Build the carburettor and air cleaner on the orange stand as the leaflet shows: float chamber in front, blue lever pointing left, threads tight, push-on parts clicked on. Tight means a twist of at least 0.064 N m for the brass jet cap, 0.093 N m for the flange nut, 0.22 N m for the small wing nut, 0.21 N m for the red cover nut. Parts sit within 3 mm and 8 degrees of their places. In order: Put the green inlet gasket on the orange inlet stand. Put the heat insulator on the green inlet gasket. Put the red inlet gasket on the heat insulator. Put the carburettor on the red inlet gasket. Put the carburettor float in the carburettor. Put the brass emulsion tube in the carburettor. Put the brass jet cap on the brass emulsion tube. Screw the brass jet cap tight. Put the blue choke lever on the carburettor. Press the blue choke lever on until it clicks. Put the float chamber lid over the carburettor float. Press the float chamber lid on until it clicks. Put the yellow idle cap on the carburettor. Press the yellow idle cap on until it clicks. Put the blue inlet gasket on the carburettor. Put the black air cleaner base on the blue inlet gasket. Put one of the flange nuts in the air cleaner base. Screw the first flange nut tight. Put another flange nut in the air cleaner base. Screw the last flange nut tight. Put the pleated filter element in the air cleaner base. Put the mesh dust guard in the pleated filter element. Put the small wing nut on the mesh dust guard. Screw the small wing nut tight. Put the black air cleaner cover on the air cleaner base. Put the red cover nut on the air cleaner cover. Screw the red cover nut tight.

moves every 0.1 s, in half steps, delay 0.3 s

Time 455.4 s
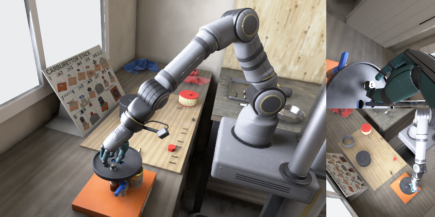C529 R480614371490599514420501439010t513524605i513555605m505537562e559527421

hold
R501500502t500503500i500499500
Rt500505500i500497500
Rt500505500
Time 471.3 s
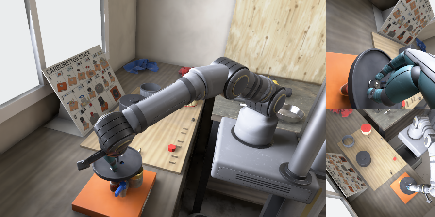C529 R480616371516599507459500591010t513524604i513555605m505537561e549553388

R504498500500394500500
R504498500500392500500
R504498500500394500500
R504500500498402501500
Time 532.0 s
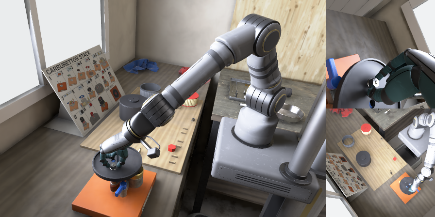C529 R480616372498598517401500489009t513525604i513555606m505537562e566528401

hold
Rt500504500i500495500
hold
Rt500504500i500494500
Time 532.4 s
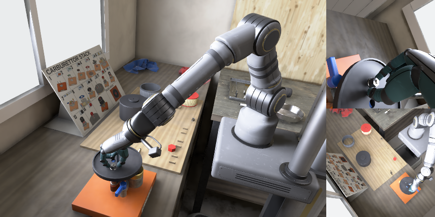C529 R480616372497598517401500487009t512525604i513555606m505537562e566528401

Rt500504500i501493500
Rt500504500i501493500
Rt500504500i501492499
Rt500505500
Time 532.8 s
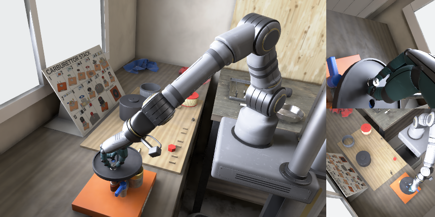C529 R480616372497598517401500487004t513528604i513551606m505537562e566528401

Rt501506500
Rt501507500
Rt501505498i501492498
Rt502509497i502490497m500500497
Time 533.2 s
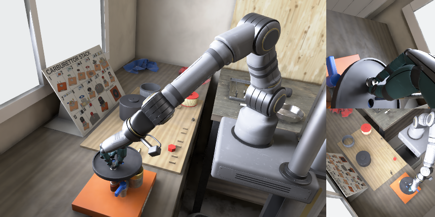C529 R480616372497598517401500487000t512530605i513546606m505537563e566528401

Rt502508497
Rt502508497i502488496
Ri501490497m500500497
Ri502488496
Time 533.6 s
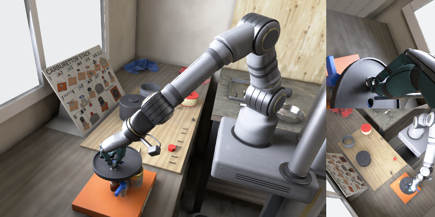C529 R480616373497598517401500487000t511533605i514545606m505537563e565528401

Ri501491497
Rm500500497
Rt506503500
Rt507499502i500501500m500499498
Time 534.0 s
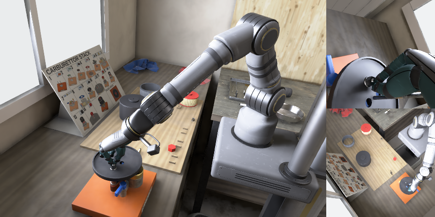C529 R479616373498598517401500487000t509537603i514542605m505539560e565528402

Ri500502501m500498500
Rt504498501i499504501m500498502
Rt504497501i499506502m500499503
Rm500500503
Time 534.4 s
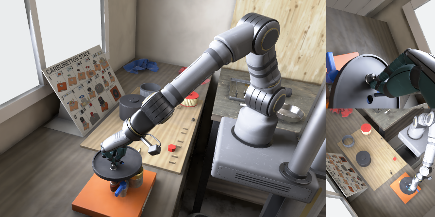C529 R480617374498598518401500487000t509539603i515536603m505538557e565528402

Ri499505502m500500503
Ri500505502
R500500485t505496501i500508502
R500496485t504490501i499514503
R499488481t504486501i499519502m500500501
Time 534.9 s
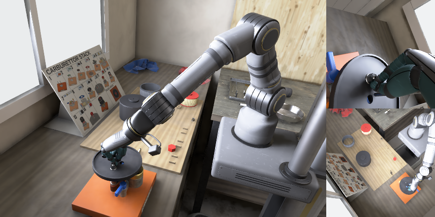C529 R480617374498598518401500487000t507537603i515536603m505536561e565528401

R499480477t505486501
R501476480t503492501
R498476494i499506499
R499480503t501499500i499502500
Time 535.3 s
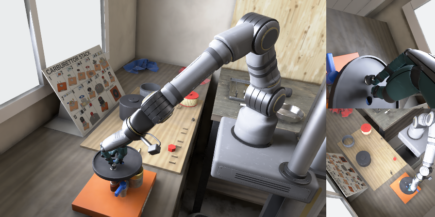C529 R480616373498598517401500487001t510528604i514548606m505536562e566527402

R499488503t501500500
Ri499499500
hold
hold
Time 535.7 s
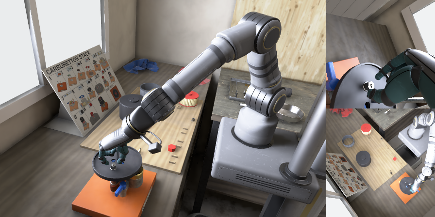C529 R480613371498598517401500486011t512523604i513556605m505536563e566527402

R499504503
R499510503500502500500
R499518503
R499520503500504500500
R499516503
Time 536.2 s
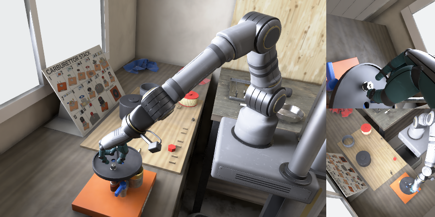C529 R480612371498598517401500487010t512523604i513556605m505536563e566527402

R499512503
R501506502
hold
hold
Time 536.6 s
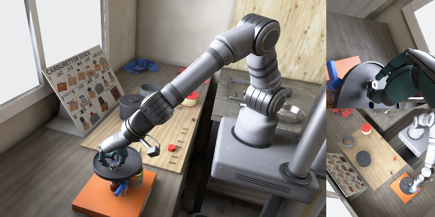C529 R480615371499598517401501488010t512523604i513556605m505536563e565528401

hold
Rt501502500i500497500
Rt501504500i501495500
Ri500495500
Rt500503500i500495500
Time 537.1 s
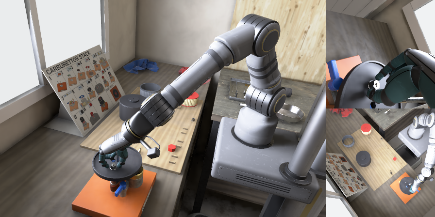C529 R480616371498598517401500488010t512523604i513555605m505536563e565528401

Rt500503500i500495500
Rt500503500i500499500
Rt500502499i500496498m500500499
Rt500506498i501493497m500500497
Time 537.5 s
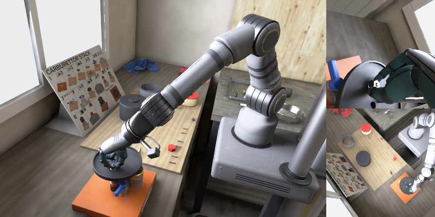C529 R480616371498598517401500488004t513527604i513550606m505536563e565528401

hold
Ri501493498m500500497
Rm500500497
hold
Rt501506499m500500497
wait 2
R499498503500512500500m500500498
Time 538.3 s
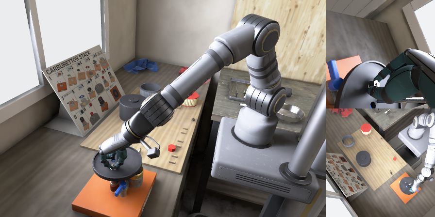C529 R480616371498598517401500488003t513528604i513549605m505537557e565528401

R499498503500524500500
R499498503500532500500
R499498503500536500500
R499498503500538500500
R499498503500538500500
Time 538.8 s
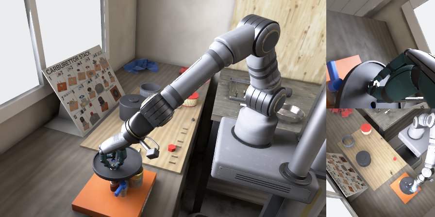C529 R480616371499598517400501493003t513528604i513549605m505537555e565528400

R499498503500538500500
R499498503500538500500
R501500502500538500500
R501498502500538500500
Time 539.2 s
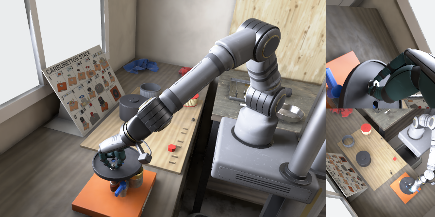C529 R480616371503598517401501512003t512527604i513549605m505537555e564531396

R501498502500538500500
R501498502500536500500
R501500502500526500500
hold
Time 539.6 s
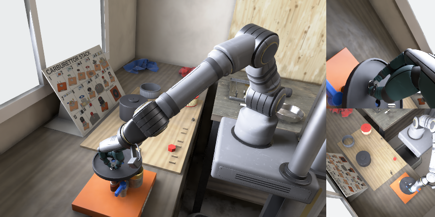C529 R480616371506598516405501532003t512527604i513549605m505537555e563533393

hold
R501498502500502500500t503506498i501494498m500501499
hold
hold
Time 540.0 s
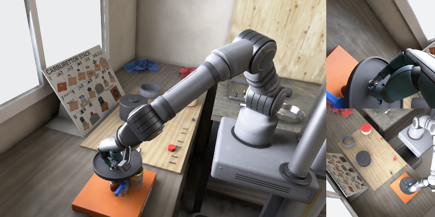C529 R480616371509598515412501547003t512528604i513549605m505537555e561536391

R501498502500514500500t503507498i501492498
R499498503500526500500t503508497i501491497
R499498503500538500500t503509497
R499498503500542500500m500500499
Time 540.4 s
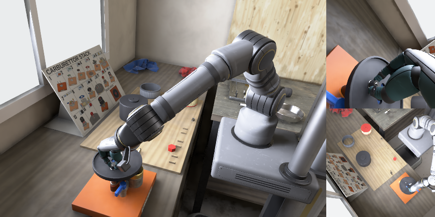C529 R480616371509598515412501548003t512528604i513549605m505538554e561536391

R501498502500542500500
R501498502500540500500
R501498502500530500500
hold
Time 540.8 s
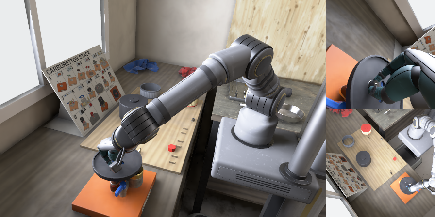C529 R480616371511598514421501561003t513528604i513549605m505538553e559540389

hold
hold
hold
R501498502500512500500t503510497i502490496
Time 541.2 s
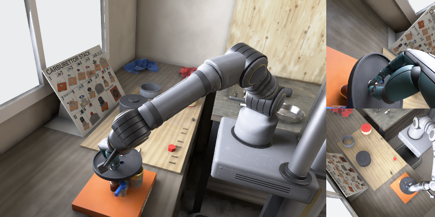C529 R480616371513598512433501574003t513528604i513549605m506538553e557544387

R501498502500522500500t503511497i502489496
R499498503500532500500
R499498503500536500500
R499498503500536500500
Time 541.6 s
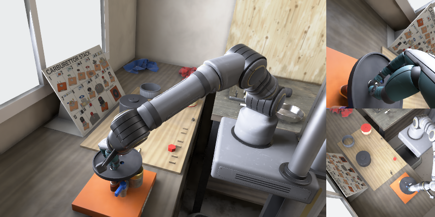C529 R480616371514598511435500576003t513528604i514549605m506538553e557544387

R501498502500536500500
R501498502500526500500
hold
hold
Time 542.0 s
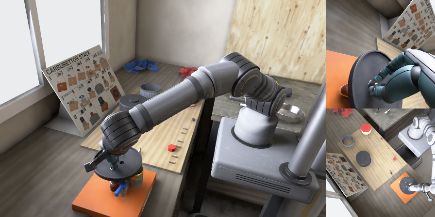C529 R480616371516598509451500587003t512528604i514549605m506538553e553550385

hold
hold
Rt505511496
Rt503507498i501493498
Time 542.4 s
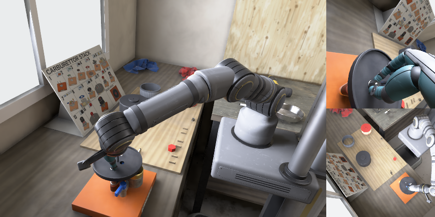C529 R480616371516598507458500591003t512528604i514549605m506538553e551553385

Rt501502500i500498500
Rt500499500i500501500
Rt500498500
Rt500498500i500501500
Rt500497500i500502500
Ri500503500
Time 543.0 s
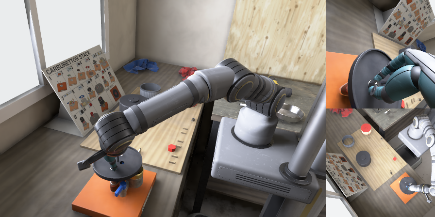C529 R480616371516598507458500591005t512527604i514551606m506538553e551553385

Rt500499500i500502499
Ri499502500m500499502
Rt501500500m500499506
Rt501499500m500498506
Rm500500503
Rm500499503
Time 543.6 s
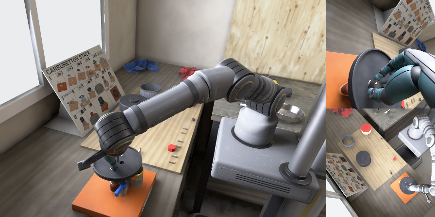C529 R480616371516598507458500591009t512524604i513554605m506537553e551553385

Rm500500502
hold
Rm500500502
Rm500500502
R501500502500496500500
R501500502500482500500m500501501
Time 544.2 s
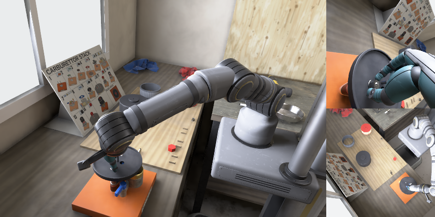C529 R480616371516598507458500591009t513524604i513555606m506535561e551553385

R501498502500466500500
R501498502500454500500
R503498501498448501500
R501498502500446500500
R502498499500446500500
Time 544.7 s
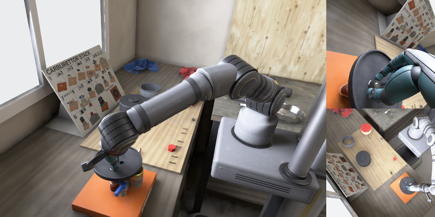C529 R480616371515598509450500586009t513524604i513555606m506536562e553551385

R502498499500446500500
R502500499500448500500
R501498502500448500500
R501498502500448500500
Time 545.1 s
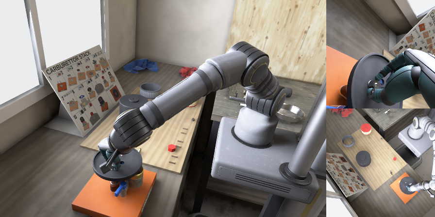C529 R480616371512598513427500569009t513524604i513555606m506536562e558543387

R501498502500446500500
R501498502498446501500
R503500501498446501500
R503500501498446501500
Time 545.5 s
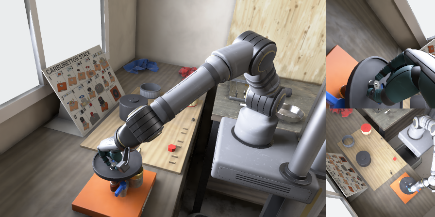C529 R480616371508598516411500546009t513524604i513555606m506536562e561537390

R503500501500446500500
R501498504499448498500
R501498504500448500500
R501498502500452500500
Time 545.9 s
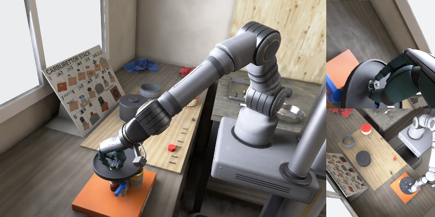C529 R480616371503598517402500518009t513524604i513555606m506536562e564532395

R501498502500466500500
hold
hold
hold
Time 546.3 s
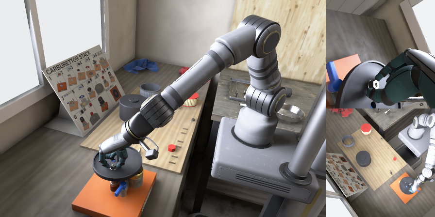C529 R480616371499598518400500491009t513524604i513555606m506536562e565529399

hold
Ri500497499
Rt500504501i500494500
Rt500504500
Rt500505500i501495500
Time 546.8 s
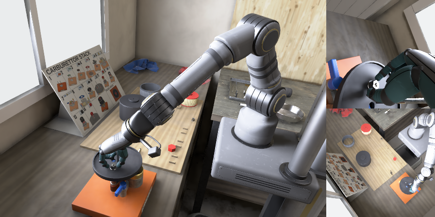C529 R480616371498598518401501485009t513524604i513555606m506536562e565528401

Rt500506500i501493500
Rt501503499i501496499
Rt501507498i501492497m500500498
Rt501508497i502490496m500500497
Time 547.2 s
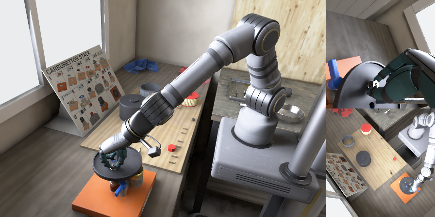C529 R480616371498598518401501485004t513527605i513550606m506536562e565528401

hold
Rm500500497
Rm500500497
hold
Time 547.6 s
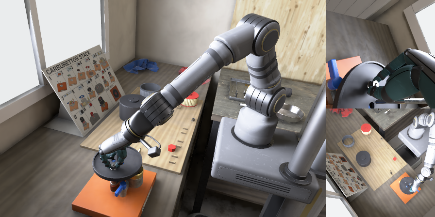C529 R480616371498598518401501486003t513527605i514548606m506536560e565528401

Rm500500497
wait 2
Rm500500498
Ri501491496
R501500502500508500500t502513496i502486494m500501499
R501500502500522500500t502516495i502484493m500501499
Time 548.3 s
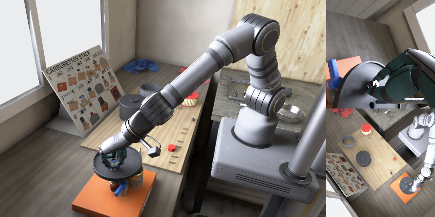C529 R480616371498598518401501486003t513528604i514549606m506537555e565528401

R501498502500534500500t502517494i503483493
R499498503500540500500t502516494i503483493
R500498500500542500500
R498502505500544500500t502513495i496489495
R494508511500546500500
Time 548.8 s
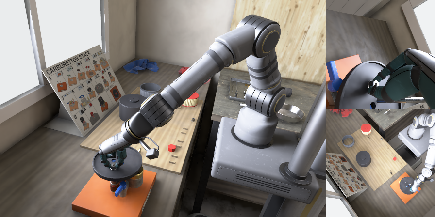C529 R480616371499598518400501491002t513528604i513548605m506537553e565529399

R491506514500546500500t504491504i496512505m500500502
R489506511500536500500i497509506m499499509
Rt506496503i498508504
Rt505505499i499504501m500500504
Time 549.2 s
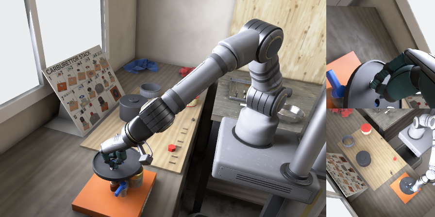C529 R481615370503598517401501516000t507539600i517533600m506538553e565531395

Rt505506498i499506502m500500499
Rt505506499
R497500503500500500500m500500498
hold
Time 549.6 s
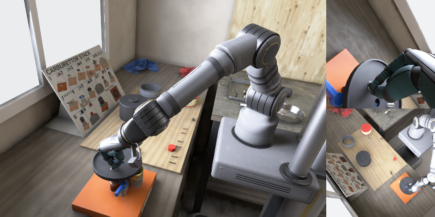C529 R480615370506599516405501531000t508531604i516534601m505536561e563533393

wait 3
R497500503
R498498505t505502499i499507503
R495498509500494500500t505496500i498514504m500500502
R494500511501490502500t505492501i497519504m500500504
R494500511t504492501i497519504
Ri497518504
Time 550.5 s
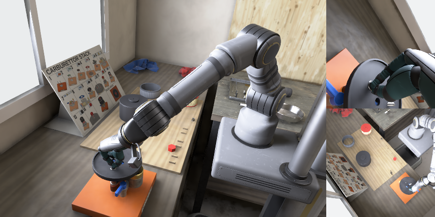C529 R480615370506599516405501532000t508532603i516536601m505537558e564533393

R495502510500498500500i497521504
Ri496523505
Ri496526505
Ri495528505
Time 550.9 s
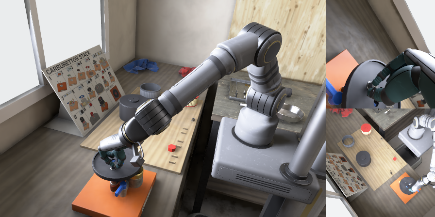C529 R480614370505599516404500528002t512524604i515541601m505537562e564532394

Ri495530505
Ri499505501
Ri501490499
Ri502487499
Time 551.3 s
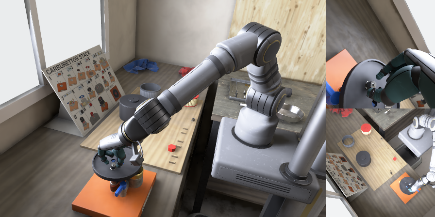C529 R480615371505599516404500528014t512524604i512564606m505537563e564532394

Ri501491499
R501502502
R501506502
R501508502500502500500i500499500
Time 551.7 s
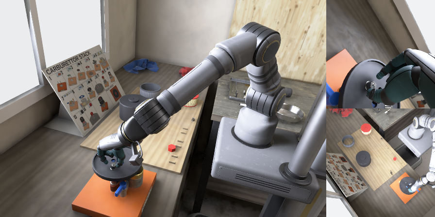C529 R479615371505599516404500527012t512523604i512558605m505537562e564532394

R500508500
R500506500
hold
hold
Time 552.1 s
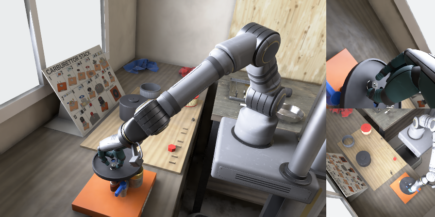C529 R480616371505599516404500528010t512523604i512556605m505537562e564532394

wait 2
R501500502t500504500i500495500
R503500501
Ri501495500
Rt501504500i501494500
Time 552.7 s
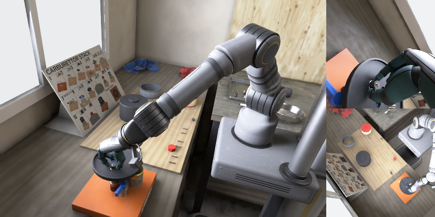C529 R480616371505599516404500528010t512524604i513555605m505537562e564533393

R501500502t500504500
Rt500504500i500494500
Rt500504500i501494499
Rt500505500i500497499
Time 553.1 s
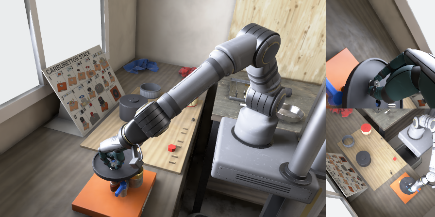C529 R480616371505599516404500528004t513527604i513550606m505537562e564533393

Rt501507500
Rt501502499i499502499
R502502506t500495499i499508499
R502498506501500502500t500493499
